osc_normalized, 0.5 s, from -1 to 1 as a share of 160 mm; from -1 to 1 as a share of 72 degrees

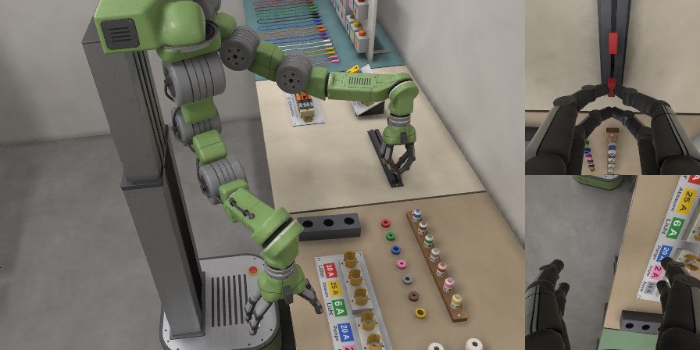R 221 -562 142, 0 0 -100, 98 22 0, 126, tips 18 -74 147, 18 74 147, -18 74 147, -18 -74 147. L 629 -42 57, 0 -20 -98, 100 1 0, 2, tips 18 7 145, 18 -11 146, -18 -5 145, -18 4 145. Base. Camera 190 -1174 1057, 2 76 -65, 99 -8 -7

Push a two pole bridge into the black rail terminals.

[0.000, 0.000, 0.000, 0.000, 0.000, 0.000, -1.00, 0.000, 0.000, 0.000, 0.000, 0.000, 0.000, 0.000, 0.000, 0.000, 0.000, 0.000, 0.000, -0.236, 0.452, 0.304, 0.000, 0.000, 0.000, 1.00, -0.001, 0.007, 0.009, 0.000, 0.000, 0.000, 0.000, -0.002, 0.006, 0.000, 0.000, 0.000, 0.000, 0.000, 0.000]
